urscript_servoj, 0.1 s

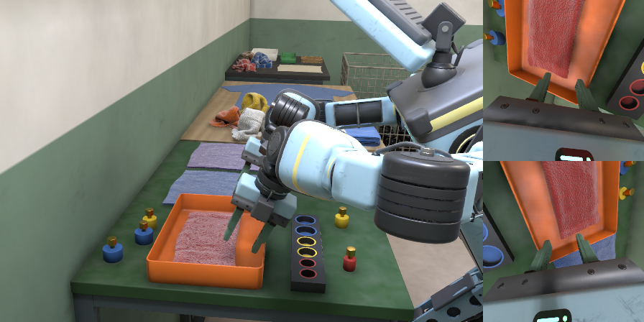R joints 110 10 -73 101 57 -98 168, 527 36 80, 40 10 -91, 91 7 40, 48. L joints 143 59 -111 125 -104 70 -18, 508 257 78, 40 -4 -91, -91 -7 -40, 48. Torso joints 337. Base. Camera 391 1072 530, 14 -93 -33, -99 -16 2
servoj([1.9144, 0.1704, -1.2760, 1.7560, 0.9992, -1.7148, 2.9246]) # right
rq_move(144) # right
servoj([2.4888, 1.0352, -1.9321, 2.1825, -1.8191, 1.2217, -0.3113]) # left
rq_move(143) # left
set_torso([0.337])
set_base([0.000, 0.000, 0.0000])

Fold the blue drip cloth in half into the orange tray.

servoj([1.9560, 0.1364, -1.2157, 1.6510, 1.1131, -1.7630, 2.8631]) # right
servoj([2.5507, 0.9902, -1.9229, 2.0800, -1.6299, 1.2709, -0.4132]) # left
set_torso([0.336])
